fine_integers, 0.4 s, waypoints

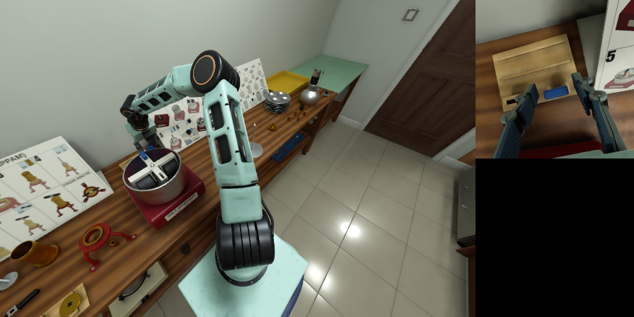R 691 -31 122, 42 2 -91, 5 -100 0, 58. Base. Camera -26 78 673, 45 -48 -75, -73 -68 0
69088,-3128,12182,-30550,-706,-6789,5787,0,0,0

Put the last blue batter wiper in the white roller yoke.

69075,-3118,12217,-30548,-709,-6797,2587,2,1,0
